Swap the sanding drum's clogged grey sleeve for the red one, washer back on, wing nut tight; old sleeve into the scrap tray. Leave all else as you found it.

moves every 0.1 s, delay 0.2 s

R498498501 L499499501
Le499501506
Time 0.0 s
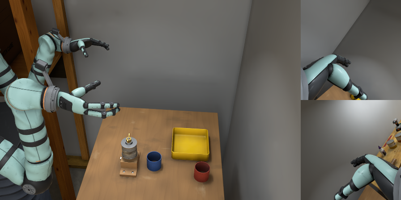C537 R473625422583507556554513417080t513490603i518589604m503590605e417693413 L448660541571510430430500429081t513510603i518411604m503411605e361717537

Le498502514
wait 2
L498498500
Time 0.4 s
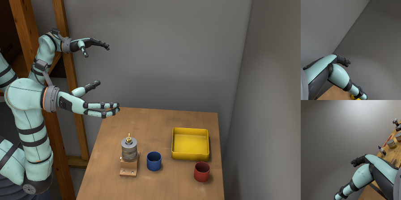C537 R473625422583507556554513417080t513490603i518589604m503590605e417693413 L448660541571510430430500429081t513510603i518411604m503411605e361717540

hold
hold
hold
B501499499
B509496490
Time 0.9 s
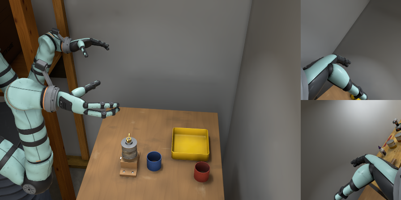C537 R473625422583507556554513417080t513490603i518589604m503590605e417693413 L447660541571510430430499429081t513510603i518411604m503411605e361717540

B522490475
B534484461
B543480451
B548477446
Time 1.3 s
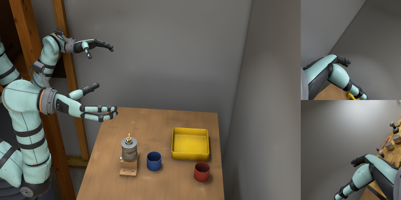C537 R473624415586506551550512414080t513490603i518589604m503590605e419693409 L455659534567509426426500433081t513510603i518411604m503411605e368717538

B547476446
B542479452
B534484462
B521490476
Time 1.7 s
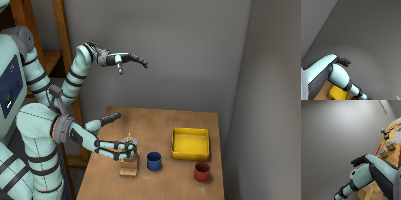C537 R487626385593508537535513407080t513490603i518589604m503590605e428693391 L488661507554510416416499446081t513510603i518411604m503411605e397717527

hold
hold
hold
hold
